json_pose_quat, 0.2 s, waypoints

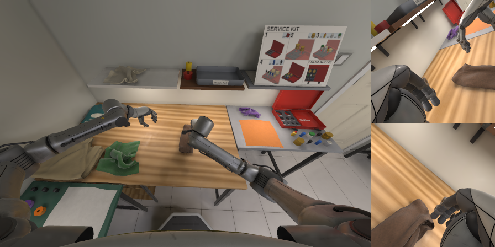R 602 -53 120, 3 1 -100, 100 7 3, 83, tips 11 1 134, 25 101 135, 7 101 135, -11 101 131. L 642 214 173, 11 -13 -99, -64 75 -17, 35, tips 14 -25 134, 25 -76 135, 6 -77 135, -11 -77 132. Base. Head 0 48. Camera 134 1 737, 67 0 -75, 0 -100 0
{"right": {"position": [0.602, -0.053, 0.120], "rotation": [0.008, 0.680, 0.733, 0.014], "gripper": 0.083, "thumb": [0.011, 0.001, 0.134], "index": [0.025, 0.101, 0.135], "middle": [0.007, 0.101, 0.135], "ring": [-0.011, 0.101, 0.131]}, "left": {"position": [0.642, 0.214, 0.173], "rotation": [0.028, -0.343, 0.936, -0.082], "gripper": 0.035, "thumb": [0.014, -0.025, 0.134], "index": [0.025, -0.076, 0.135], "middle": [0.006, -0.077, 0.135], "ring": [-0.011, -0.077, 0.132]}, "base": [0.000, 0.000, 0.000], "head": [-0.002, 0.839]}

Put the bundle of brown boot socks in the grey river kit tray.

{"right": {"position": [0.617, -0.021, 0.100], "rotation": [0.006, 0.722, 0.692, 0.009], "gripper": 0.084, "ring": [-0.011, 0.102, 0.131]}}
